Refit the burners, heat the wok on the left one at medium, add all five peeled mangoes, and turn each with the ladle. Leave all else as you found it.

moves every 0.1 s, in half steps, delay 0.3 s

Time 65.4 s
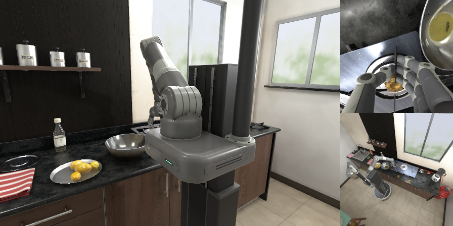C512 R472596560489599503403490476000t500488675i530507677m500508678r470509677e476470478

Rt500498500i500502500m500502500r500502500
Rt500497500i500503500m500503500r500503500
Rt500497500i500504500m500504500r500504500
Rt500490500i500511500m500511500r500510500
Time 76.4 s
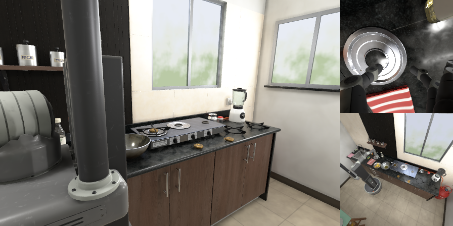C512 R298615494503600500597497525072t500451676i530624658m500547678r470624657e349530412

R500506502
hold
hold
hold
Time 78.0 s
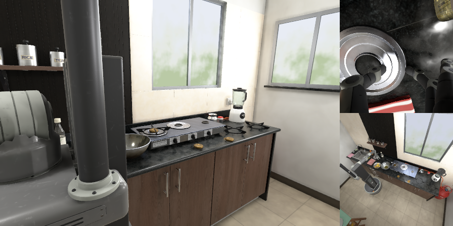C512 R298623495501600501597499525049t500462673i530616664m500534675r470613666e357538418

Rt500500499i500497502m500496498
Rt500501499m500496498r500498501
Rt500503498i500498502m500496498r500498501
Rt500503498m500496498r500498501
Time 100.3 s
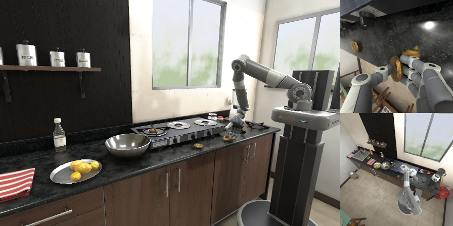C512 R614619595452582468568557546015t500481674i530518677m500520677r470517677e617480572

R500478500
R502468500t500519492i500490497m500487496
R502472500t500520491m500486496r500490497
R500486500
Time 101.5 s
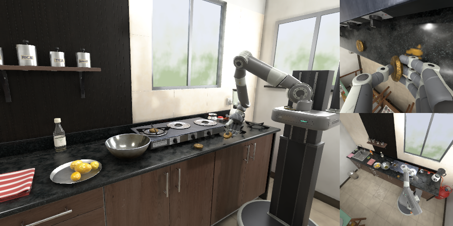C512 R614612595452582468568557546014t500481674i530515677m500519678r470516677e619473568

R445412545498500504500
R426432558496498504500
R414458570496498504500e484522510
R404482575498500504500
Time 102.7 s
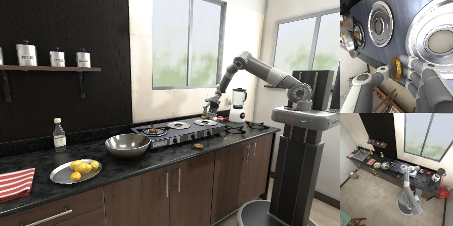C512 R573583628449578464565562543014t500481674i530515677m500519678r470516677e619475570

hold
hold
hold
R508504518502500498500t500526487m500482493
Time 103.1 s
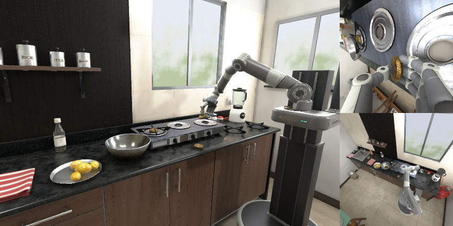C512 R569583631448578465565563543014t500481674i530515677m500519678r470516677e618478572

R517512540504500494500
R526518561504500492500
R532522573506500490500
R532524573508500490500
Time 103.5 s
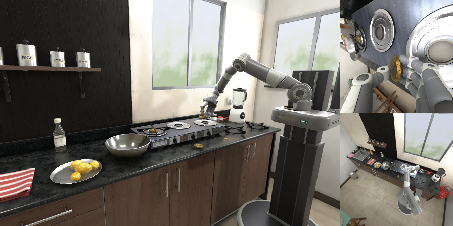C512 R570584632448579466565562544014t500481674i530515677m500519678r470516677e618478572

R526522563506500490500
R517522540504500494500
R509522520504502498500
R504522506
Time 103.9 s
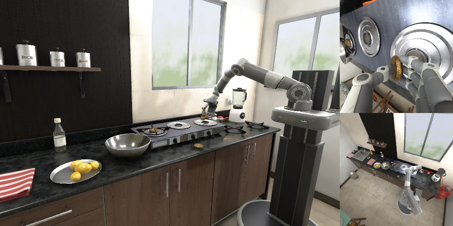C512 R576589647454583469569555547014t500481674i530515677m500519678r470516677e620486581

R500520500502500498500t500520491i500492497m500486495r500490496
R500512500506500490500t500507497i500497499m500495498r500497499
R498504498510500482500t500499500i500501500m500501500r500501500
R496504494512500482500t500498500i500502500m500501500r500501500e469504463
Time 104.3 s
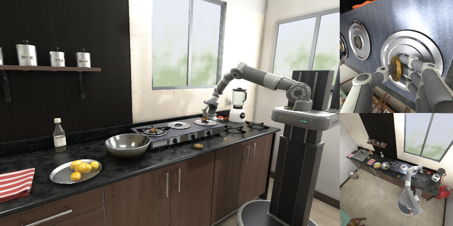C512 R579594653457585471571552547014t500481674i530515677m500519678r470516677e620491585

R496504496510500484500t500499501i500501500
R498504496508500488500t500499500i500501499m500500499r500500499
R498504498506500490500t500496500i500505500m500503499r500504499
R498504498504500492500t500493501i500508500m500504499r500507500
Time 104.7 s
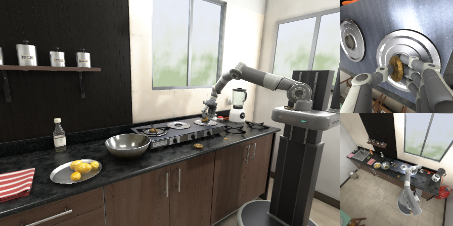C512 R579595653465591477575542550019t500480674i530517677m500522679r470519678e616492580

R498504498504500494500t500492501i500509501r500507500
R500500498504500496500t500491501m500504499r500507500
R502498498504500496500i500505501m500505499r500505500
R500500500504500494500i500504500m500506499r500504500
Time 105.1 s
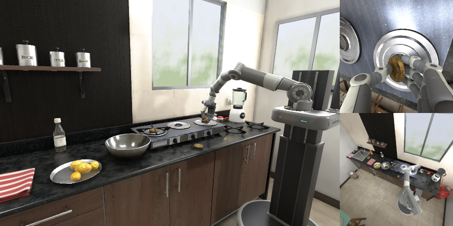C512 R578596653472594481578534552026t500476675i530522677m500526678r470523677e613493576

R500500500504500492500t500496500i500505500m500507499r500505500
R500500500504500492500t500496501i500505500m500506500
R502500500504500492500t500495500i500505500m500506500r500505500
R504502500t500495500i500505500m500505500r500505500
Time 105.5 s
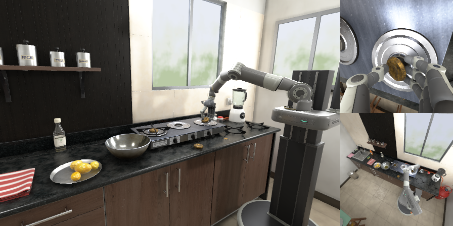C512 R579596653475595484579530553040t500468676i530529678m500532678r470530678e612493574

R504504502t500495500i500504500m500505500
R504504502t500495500i500505500m500505500r500505500
R504502502t500495500i500505500m500504500r500504500
R504502502500500502500t500495500i500505500m500502500r500505500
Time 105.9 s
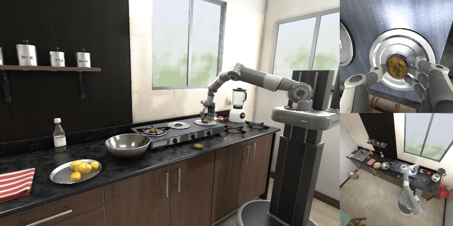C512 R579597653480597486581524554053t500463676i530535678m500539677r470535678e610494572

R504502502t500495500i500504500r500504500
R504502502t500495500i500504500r500505500
Rm500501501
R502500500
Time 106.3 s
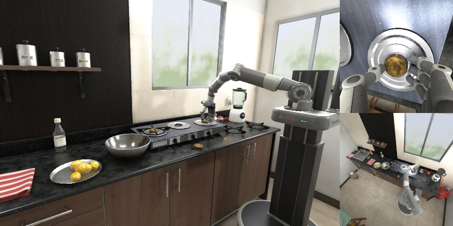C512 R580597654479597486581525554063t500458676i530540678m500544677r470540678e611494573

hold
Ri500501500
hold
R500496500t500499500i500502500
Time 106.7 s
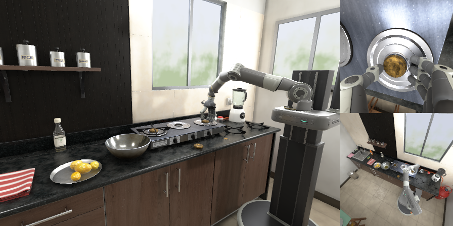C512 R580598654479597486581525554068t500454676i530544678m500545678r470544678e611494573

R500478500i500501500
R500456500
R500440498
R498438490t500504500i500496500m500496500r500496500
R489454464t500505500i500495500m500495500r500495500
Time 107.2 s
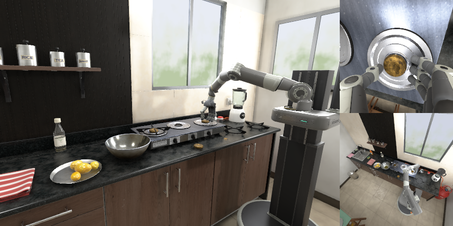C512 R580596654479597486581525554069t500453676i530545678m500545678r470545678e611493573

R480476433500500498500t500501500i500499500m500499500r500500501
R473492407t500508499i500496500m500496499r500497500e478472417
R467498391500498496500t500502500i500498500m500498500r500498500
R467500385502498496500t500507499i500496499m500496499r500496499
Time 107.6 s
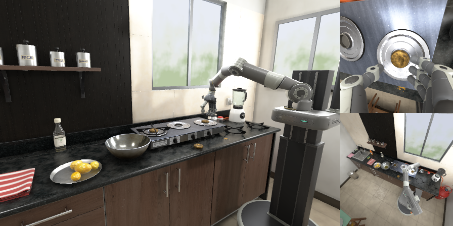C512 R580584651479597486581525554064t500455676i530543678m500543678r470542678e612485568

R465500383t500499500i500499500m500499500r500499500
R467498387500500498500
R469498393500500496500
R469500391e500490408
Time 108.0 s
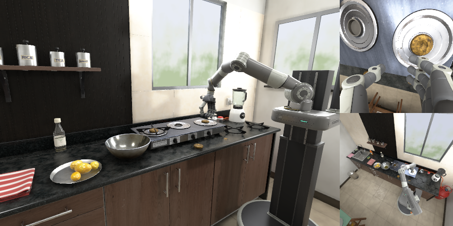C512 R573583628480597488581523554057t500459675i530540678m500540678r470540678e608478547

R467502385500500498500
R465510383500500498500
R467518385500500496500
R467534389502500496500
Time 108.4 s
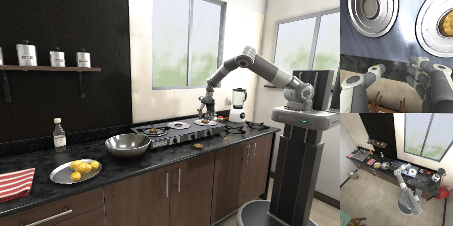C512 R566582603482598488581522554057t500459675i530540678m500539678r470540678e608473526

R469548395
R476556417500500498500
R484558442500500498500
R489550462
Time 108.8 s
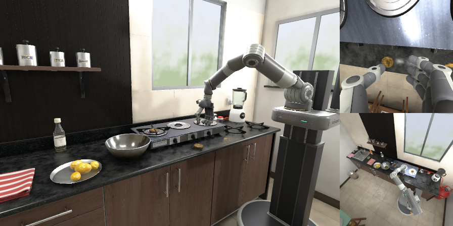C512 R558587577484598490582519554057t500458675i530540678m500539678r470540678e610474506

R493536478
R496520488500498500500
hold
hold
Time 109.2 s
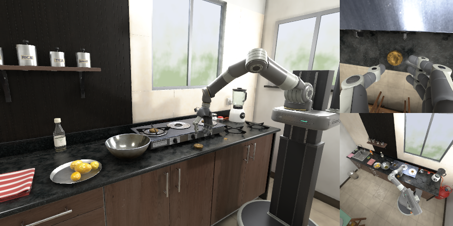C512 R554599563485598490582517554057t500458675i530540678m500539678r470540678e609481497

hold
hold
R500516500500502500500e494518494
R500536500e490526496
R500550498e486532500
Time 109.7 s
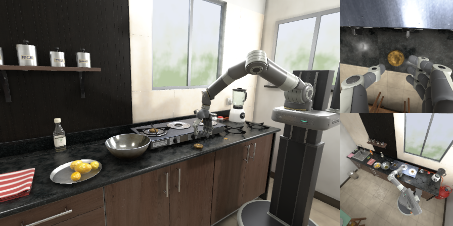C512 R553602561486598490582517555057t500458675i530540678m500539678r470540678e608483496

R502552500e486532502
R502548500
R500540502502502500500
R498530500502500498500
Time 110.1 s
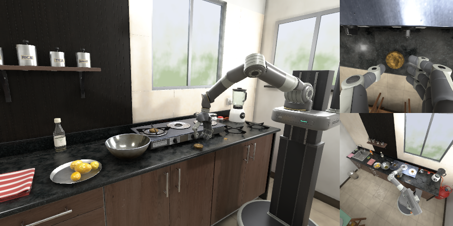C512 R553609561486599490582517554057t500458675i530540678m500539678r470540678e606488496

R500524498504500496500
R500522500504500496500
R498522498504500496500
R496520496t500501501
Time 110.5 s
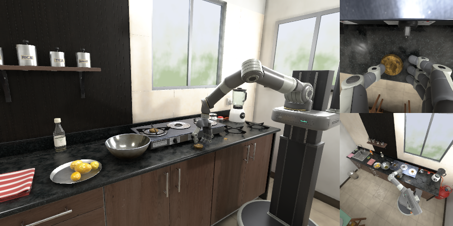C512 R553618561487599491582516554057t500458675i530540678m500539678r470540678e604494497

R492518494
R490516492502500494500t500503501
R490516492t500503501i500498500m500499500r500498500
R490514492t500502501i500497500m500498500
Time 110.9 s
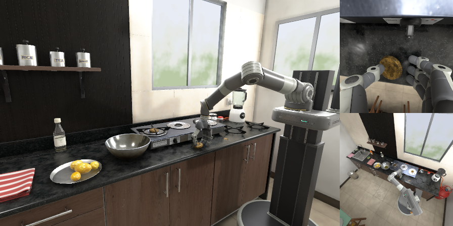C512 R553620561487599493583515555059t500457675i530540678m500539678r470540678e603497495

R492512492t500506500i500495500m500495500r500495500
R494512494i500495499
R496512496t500502501i500498500m500498500r500498500
R498508498500500498500t500500501
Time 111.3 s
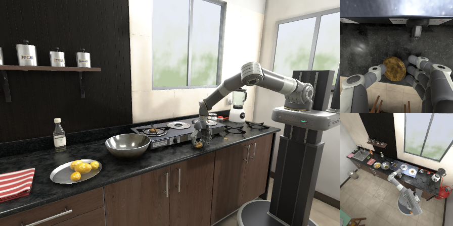C512 R550620559488599493583514554054t500461675i530538678m500539678r470539678e603498495

R500506498498500502500i500501500
R500502500496500506500
R500500498496500508500t500503500i500497500m500497500r500497500
R498500498496500508500t500504500
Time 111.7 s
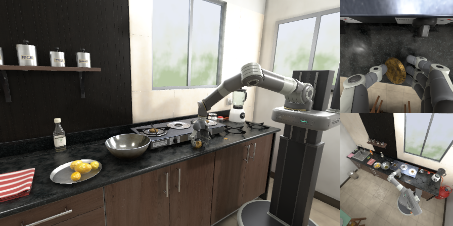C512 R549621558488599492583514555048t500463675i530535678m500535678r470535678e603498495

R494502496496500508500i500497500m500496500r500496500
R494500496494500508500t500505499i500497499m500495499r500496499
R496500496494500508500t500506499i500496500m500495500r500496500
R498500498494500510500t500506499i500496500m500495500r500496500
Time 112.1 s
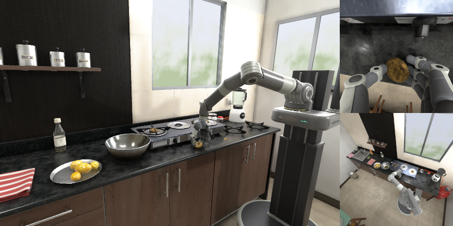C512 R548621558483598489582520554046t500465675i530533678m500535678r470534678e603496497

R500498498492500514500t500506499i500496500m500495500r500496500
R500498500490500514500t500507498i500495499m500494499r500495499
R498496500490500516500t500507498i500495499m500494499r500495499
R500496500488500518500t500507499i500495499m500494499r500495499
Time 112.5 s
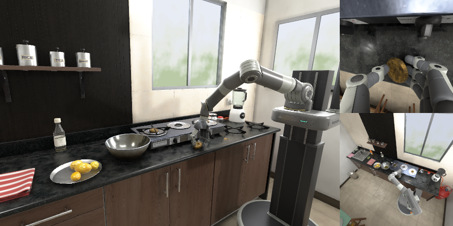C512 R547620557477596485580527553037t500470675i530529678m500530678r470530678e603494499

R502496500485500520500t500506499i500496499m500495499r500496499
R502496502485500524500t500506499i500496499m500495499r500495499
R502498502485500524500t500506499i500495500m500494499r500495500
R500498500490500514500t500506499i500495500m500493499r500495500
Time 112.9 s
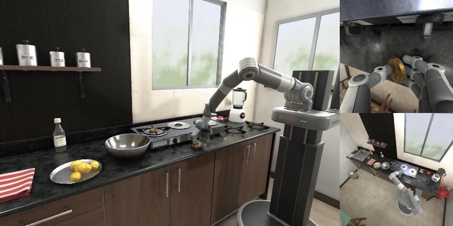C512 R547620557466591477576541550025t500477673i530524677m500525677r470524677e602491506

Rt500507499i500495500m500493499r500495500
Rt500509498i500495499m500492499r500494499
Rt500510497i500495499m500492498
Rt500512496i500494499m500491498r500493499
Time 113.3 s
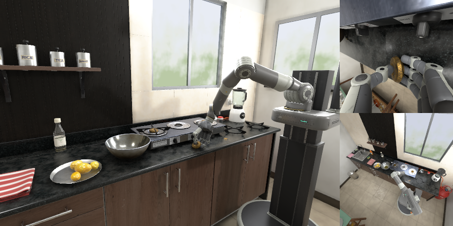C512 R547619557453583469569556546017t500481673i530519677m500522677r470520677e601489515

Rt500513495i500493498m500490497r500493498
Rt500514495m500489497r500492498
Rt500515494i500493498r500492497
Ri500493498m500488497r500491497
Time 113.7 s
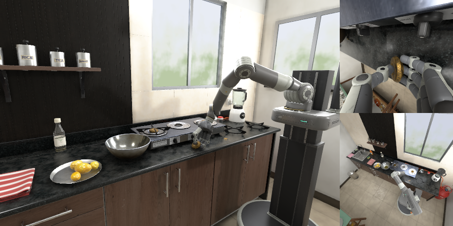C512 R547619557453582469569557545016t500481674i530518677m500521678r470519677e601489515

R500500500t500516493i500492498m500488496
R500492500t500517493r500491497e500502492
R500484500t500518492i500492497m500487495r500490496e504492490
R500474500t500519492i500492497
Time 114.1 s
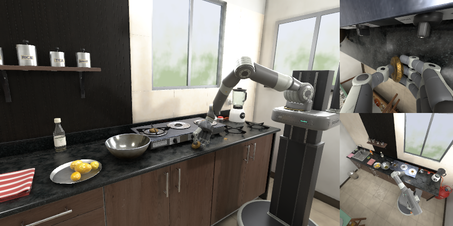C512 R547619557453582469569557545015t500482674i530517677m500520678r470518677e601489515

R502466502t500517493i500493497m500488496r500492497
R502478500t500518492m500487496r500491497
Rt500521491i500491497m500486496r500490497
Rt500522490
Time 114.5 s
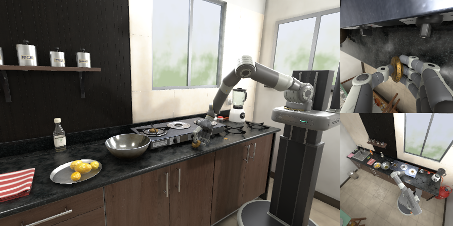C512 R547616556453582469569557545015t500482674i530516677m500520678r470517677e602487514

R500498500t500523489i500490496m500485494r500489496
R500494502t500523489i500489496m500484494r500487496
R500476502t500524488m500483494r500487495
R496452504
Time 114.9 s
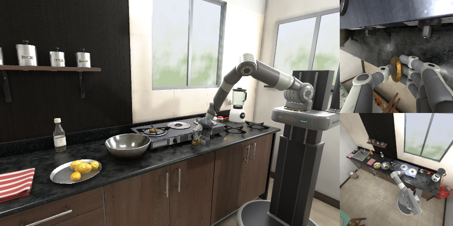C512 R547613557453583469569556545014t500482674i530516677m500520678r470517677e603485513

R488422514500502502500
R479406529498506502500
R467410545498508502500
R454424559498508502500
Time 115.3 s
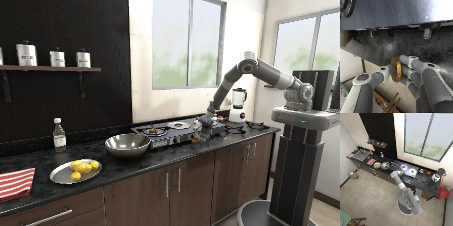C512 R547609557453582469569557545014t500482674i530515677m500520678r470517677e605481513

R440446574498508504500e489510536
R428464586498508504500
R423482594498508504500
R423494596498506504500
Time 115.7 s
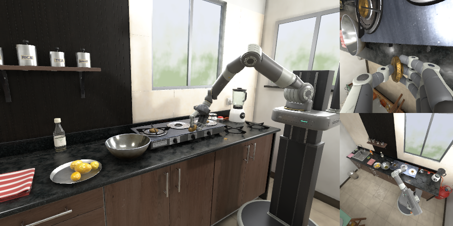C512 R539588566450581471570558541014t500482674i530515677m500519678r470517677e609472516

R425498596500506504500
R425500594500508504500e478570573
R432500584500508506500e484568570
R444500571500508506500
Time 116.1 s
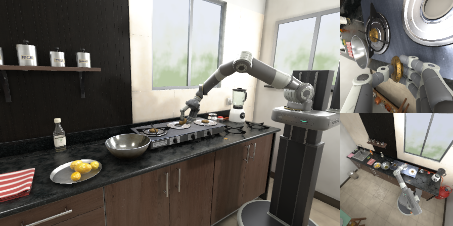C512 R522583587447580472571560537014t500482674i530515677m500519678r470517677e603482530

R461498549
R475498529500504504500
R488500512
hold
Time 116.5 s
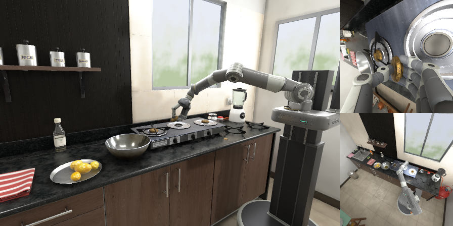C512 R507583606445579474572561533014t500482674i530515677m500519678r470517677e600497547

hold
hold
Rt500525487
hold
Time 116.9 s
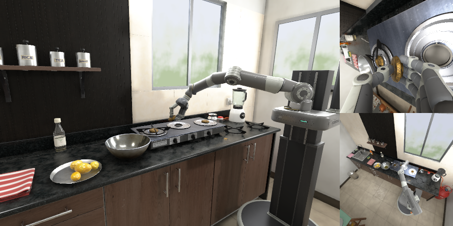C512 R504583610443578475572562531014t500482674i530515677m500519678r470517677e600500551

hold
R512504514502500498500
R523512533502500494500
R535518549502500492500
R542524557504500490500
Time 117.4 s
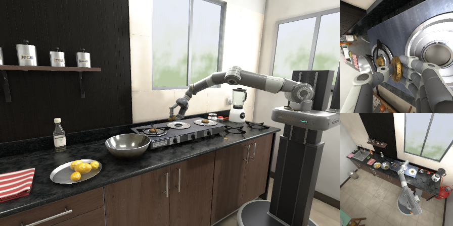C512 R504583609443578475572562531014t500482674i530515677m500519678r470517677e600500551

R541524553504500490500
R533522545504500492500
R521522529502500494500
R510520512
